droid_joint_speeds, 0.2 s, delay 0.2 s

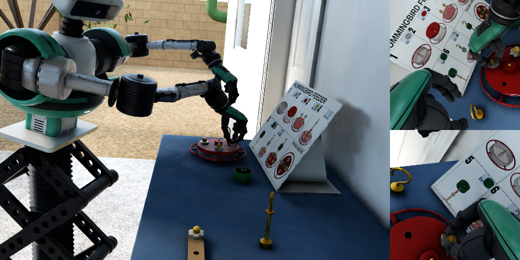R joints 89 -9 -88 65 54 -56 43, 535 246 61, 5 4 -100, 77 64 6, 8, tips 15 34 124, 24 55 125, 6 59 124, -10 42 56, -22 42 51. L joints 71 97 -56 115 96 -57 -1, 464 384 164, 1 0 -100, -94 35 -1, 34, tips 15 -22 125, 23 -71 126, 6 -72 126, -10 -40 66, -21 -39 60. Torso joints 216. Base. Camera 729 -1071 463, -24 93 -27, 96 26 7

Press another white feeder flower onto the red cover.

[0.19, 0.33, 0.01, 0.40, 0.17, -0.11, 0.06, 0.76, 0.000, -0.040, 0.001, 0.000, 0.050, 0.000, 0.000, 0.037, 0.000, 0.002, -0.006, 0.013, 0.000, -0.008, 0.008, 0.01, -0.02, 0.01, -0.01, -0.01, -0.02, 0.01, 0.65, 0.000, 0.000, 0.000, 0.000, 0.000, 0.000, 0.000, 0.000, 0.000, 0.000, 0.000, 0.000, 0.000, 0.000, 0.000, -0.003, 0.000, 0.000, 0.00]
